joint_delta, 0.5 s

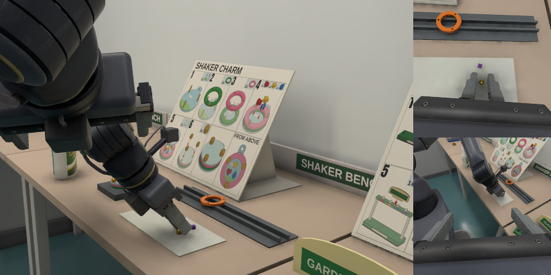R joints 3 -12 -7 143 51 52 54, 279 -92 266, 25 82 -51, 96 -25 8, 110. L joints 32 61 43 124 48 -62 110, 485 167 22, 58 8 -81, 13 -99 0, 20. Torso joints 457. Camera 200 -570 370, 40 89 -23, 91 -41 1

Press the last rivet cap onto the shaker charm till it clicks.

L500503498501497499502480
